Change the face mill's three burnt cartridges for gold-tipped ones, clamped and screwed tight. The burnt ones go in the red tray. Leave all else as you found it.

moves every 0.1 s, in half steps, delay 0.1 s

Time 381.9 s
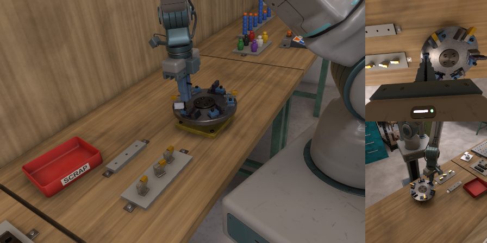C533 R491599430500600500555500584004e500483365

R500504502500452500500
R501504506498406500500
R500504506496382500500
R498504506496382502500
R496504506498380502500
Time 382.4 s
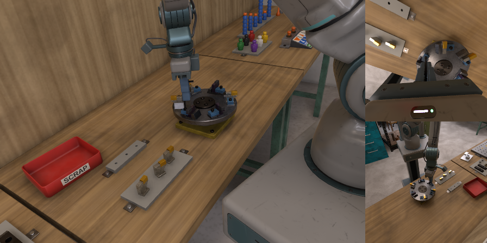C533 R492599431500600500496500600004e505480369

R496504506498380502500
R494504503496380502500
R492504503496380502500
R490504501496380502500
R490504499498380502500e524496526
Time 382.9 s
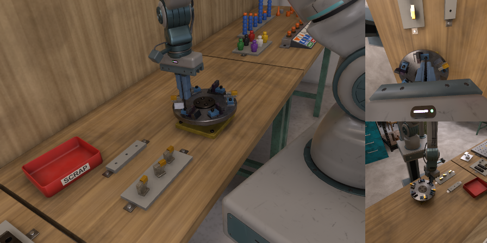C533 R491599433500600501411500546004e513477377

R488504497498380502500
R488504495496380502500
R488504495496380502500
R489504493496380502500
R491504491496380504500
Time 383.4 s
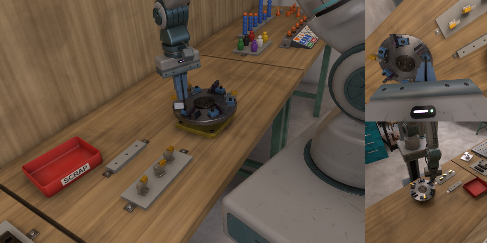C533 R489599433501600501416501446004e520475383

R491504489496380504500
R493504489496380504500
R493504489498380502500
R495504488498382502500
R495504488496382504500
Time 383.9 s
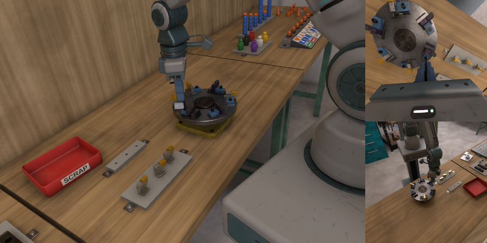C533 R488599431501600501505501400004e528475389

R497504490496380504500
R499502490496380504500
R499502492498380504500e532504525
R499502492498380504500
R499502494498380504500
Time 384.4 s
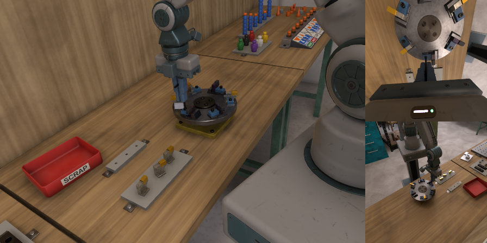C533 R490599429501600501589500454004e536475395

R498500496498388504500
R496494498498426504500
R492486497498476504500
R488486497500542504500
R490494499502592502500
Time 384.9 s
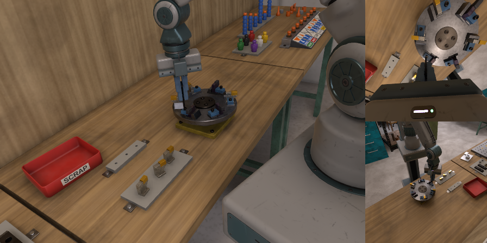C533 R490597429500600500599500512004e542476400

R494500503500618498500
R494500505500624498500
R494500505500624498500
R498500506502624498500
R499500508502624498500
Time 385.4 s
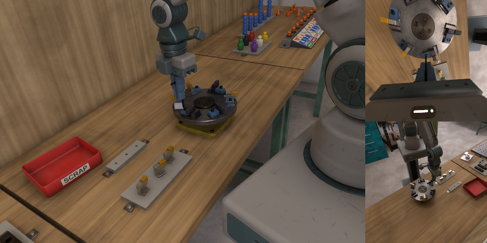C533 R488597429500600500560500420004e535474394

R499500510502624498500
R501500510500622498500
R501500508500622498500
R503500506502624498500
R506500504502624498500
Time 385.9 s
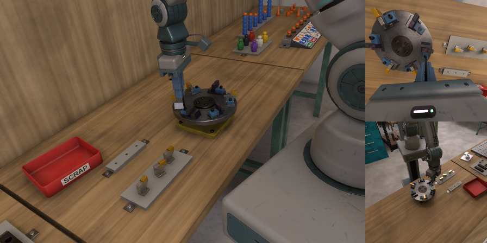C533 R488597432500600500455500410004e527474388

R508500505502624498500
R510500505502624500500
R508500503502624500500
R510500501502624498500
R508500499500624498500
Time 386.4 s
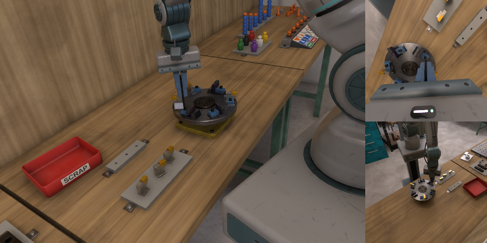C533 R489597433500600500400500500004e520474381

R508502497502624500500
R508500497502624500500
R506500495502624498500
R505500492502624498500
R503500492502622498500
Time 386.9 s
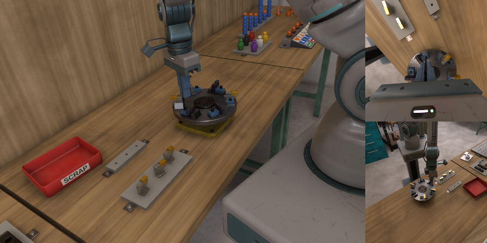C533 R491597431500600500455500589004e512476374

R503498492502624500500
R500500494502616500500
R500500496502574498500
R500500498500530498500
hold
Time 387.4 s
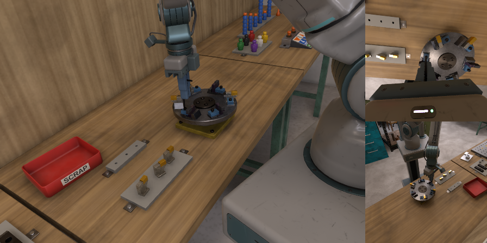C533 R491597430500600500540500592004e504480366

hold
R500502500
R500504500
R502508500
R502512500
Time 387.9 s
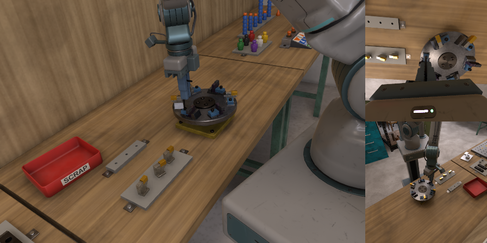C533 R491598430500600500541500591004e503480366

R500510500
hold
R500510500
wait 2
R500502500
R500496500
R500494500
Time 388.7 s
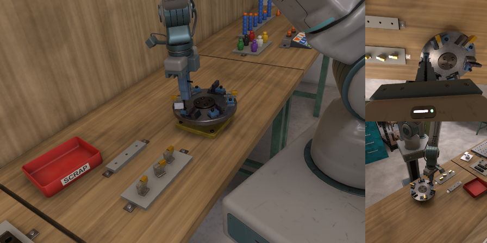C533 R491598430500600500541500591004e503481367

hold
hold
hold
R500502500
R500504500
R500510500
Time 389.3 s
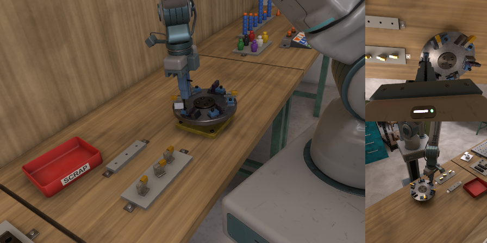C533 R491597430500600500541500591004e503480366

R500512500
R502512498
hold
hold
R500496500
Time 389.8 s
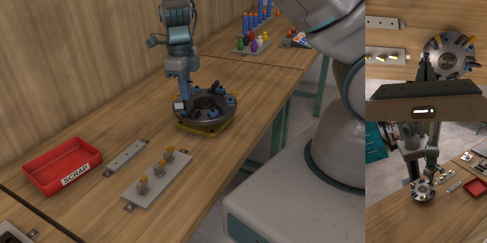C533 R491598430499600500541500591004e503480367

R500480500
R500470500
R500468498
R500480500
R500490502
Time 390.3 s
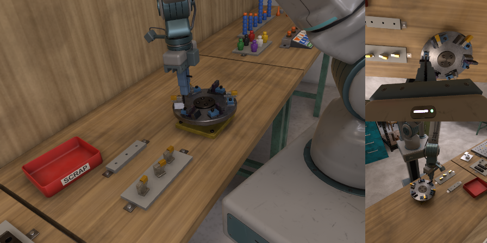C533 R491593430500600500541500591004e505478364

hold
hold
hold
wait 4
R502514500500496500500
R504526498500494500500
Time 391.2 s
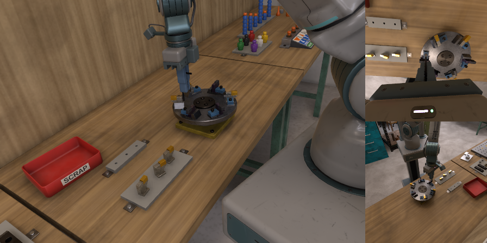C533 R491592430500600500540500591004e506478364

R504528498500494500500
R502520500500494500500
R500512500
hold
hold
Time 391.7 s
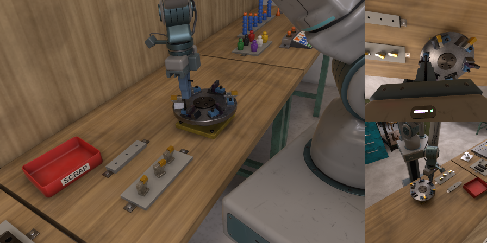C533 R492598430500600500536500593004e504480367

hold
R502500500
R502504500
R502508500
R500512500
R502510500500500500500
hold
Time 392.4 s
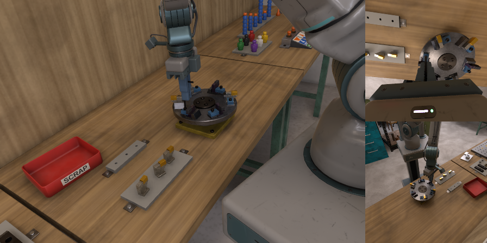C533 R492599430500600500536500593004e504480367

hold
R502504504498450500500
R501504508498402500500
R499504508498376500500e528488530
R497504508498374500500
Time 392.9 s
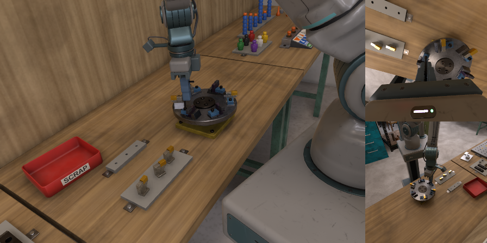C533 R492599431499600500505500600004e507479371

R495504508498374500500
R494504505498374502500
R492504505498374502500
R490504503498374502500
R488504501498374500500
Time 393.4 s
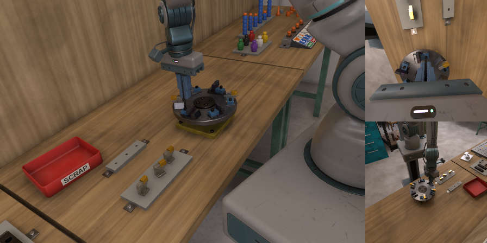C533 R491599433500600501413499549004e515476378

R488504499498374502500
R488504495498374502500
R489504493496374502500
R489504491496374502500
R491504491496374502500
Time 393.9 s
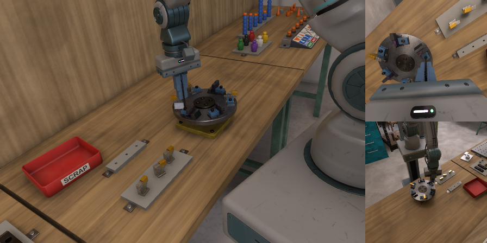C533 R489599433500600501417501445004e522475385

R493504489498374502500
R493502487498374502500
R495502488498374504500e528500522
R497502488496374504500e530502523
R499502488498374504500e534504527
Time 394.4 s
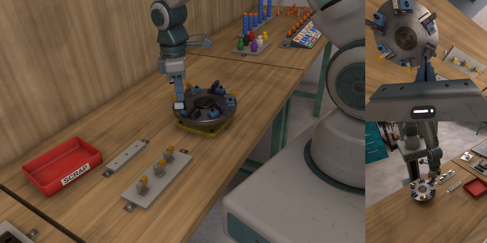C533 R488599431501600501512501401004e530474391

R499502488498374504500e538504529
R501502490498374504500
R501502492498374502500
R502502494498374504500
R502500496496382504500
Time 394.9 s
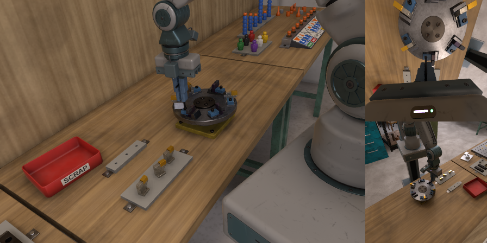C533 R490599429501600501594500466004e538475397

R498492496498422504500
R494486496500474504500
R490486497500540502500
R492494499500592500500
R492500503500620498500
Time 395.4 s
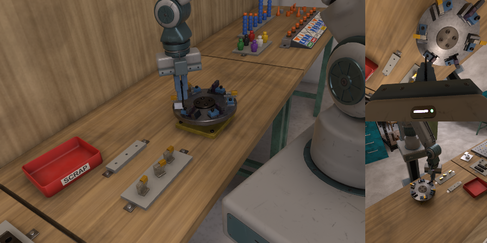C533 R490597428500600500600500509004e544475400

R492500503500624498500
R491500507500624498500
R495500510500624498500
R497500510502624498500
R499500510502622498500
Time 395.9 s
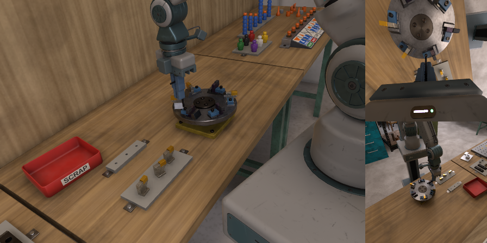C533 R488597430500600500555500416004e535474393

R499500510502622498500
R501502510500624498500
R505500508500624498500
R507500507502624498500
R509500507502624498500
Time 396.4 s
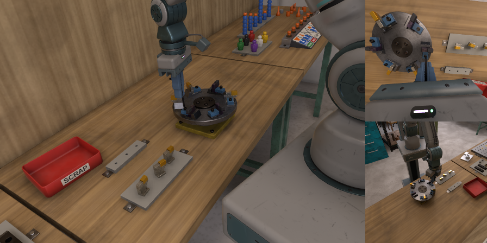C533 R488597432500600500450500413004e526474387

R510500505502624498500
R510500503502624500500
R510500501502624500500
R510500499502624500500
R510500497502624498500
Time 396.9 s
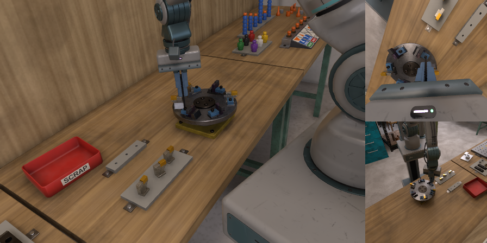C533 R490597433500600500400500506004e519474381

R508500495502624498500
R509500493502624498500
R507500493502624500500
R505500492502622500500
R501500492502622500500
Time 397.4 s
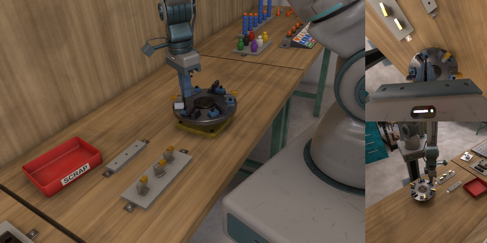C533 R492597432500600500461500592004e512476373

R501500492502616498500
R500500494502576498500
R500500498500530500500
hold
hold
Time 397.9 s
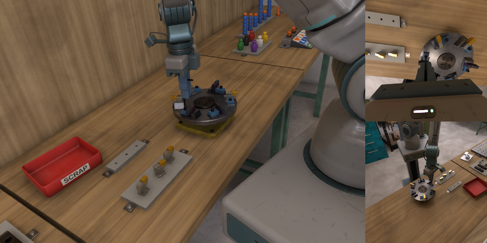C533 R492597430500600500536500593004e505479367

hold
R498504498
R500510498
R500512500
R500508500
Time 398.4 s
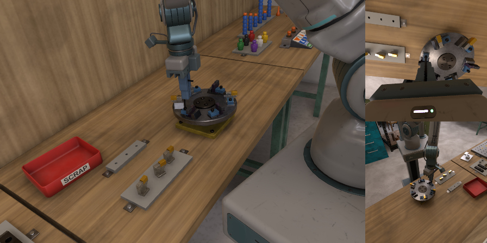C533 R492598430500600500536500593004e505479368

hold
hold
R500502504498452500500
R501500506498402500500
R499500508498376502500
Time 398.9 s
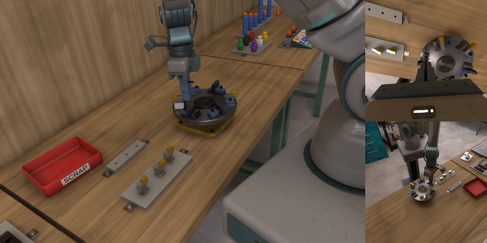C533 R492599430500600500515500599004e505479369

R497502508498376502500
R493502507498376502500
R492502505496376500500
R490502503496376502500
R490502501496376502500
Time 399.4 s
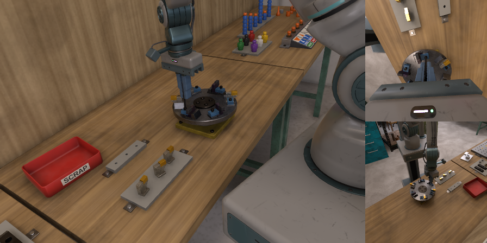C533 R491599433501600501419500558004e514476377

R488502499498376502500
R488502497498376502500
R488502495496376502500
R489502493496376502500e526500526
R489502491496374502500e526500524
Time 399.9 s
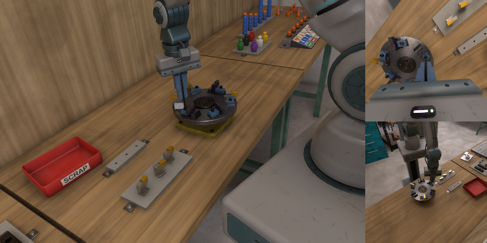C533 R489598433500600501411501454004e522475384

R491502489496374502500e528500524
R493500489496376502500
R493500487496378504500
R495500488496376504500
R497500488498376504500
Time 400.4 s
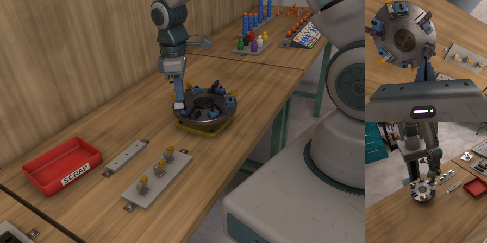C533 R488598431501600501502501400004e529475390

R499500488498376504500
R499500488498376504500
R501500490496376502500
R501500492498376504500
R502500494498374504500
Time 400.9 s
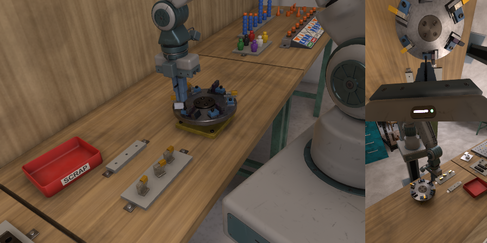C533 R489599429501600501590499456004e538475397

R502498496498382504500
R498490496498424504500
R494484498498478504500
R488486497500544504500
R492496499500594500500
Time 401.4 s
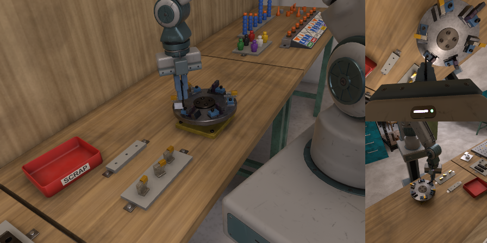C533 R490596428500600500599500517004e545476401

R494500503500618498500
R494500505500624498500
R493500507500624498500
R495500508500624498500
R497500510500624498500
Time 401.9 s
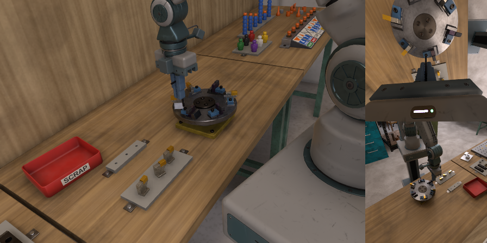C533 R488596429499600500564500423004e537474395

R499500510502624498500
R499500510502624498500
R501500508500624498500
R505500508500624498500
R507500509500624498500
